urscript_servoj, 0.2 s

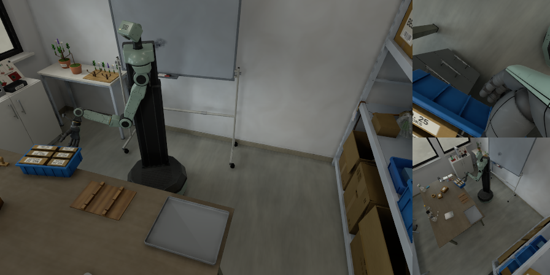R joints 94 19 94 31 -92 120, 192 -619 91, 83 -48 -27, -28 5 -96, 96, tips 20 -1 149, 27 114 150, 5 113 150, -16 114 146. Torso joints 572. Base. Camera 1835 97 1334, -77 16 -62, 20 98 2
servoj([1.6416, 0.3384, 1.6483, 0.5473, -1.5984, 2.0966])
rq_move(43)
set_thumb([0.020, -0.001, 0.149])
set_index([0.027, 0.114, 0.150])
set_middle([0.005, 0.113, 0.150])
set_ring([-0.016, 0.114, 0.146])
set_torso([0.572])
set_base([0.000, 0.000, 0.0000])

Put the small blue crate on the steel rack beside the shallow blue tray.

servoj([1.6915, 0.2828, 1.6255, 0.6966, -1.4818, 2.0472])
rq_move(3)
set_thumb([0.020, -0.012, 0.148])
set_index([0.027, 0.123, 0.150])
set_middle([0.005, 0.124, 0.150])
set_ring([-0.016, 0.124, 0.146])
set_base([0.000, 0.000, -0.0002])
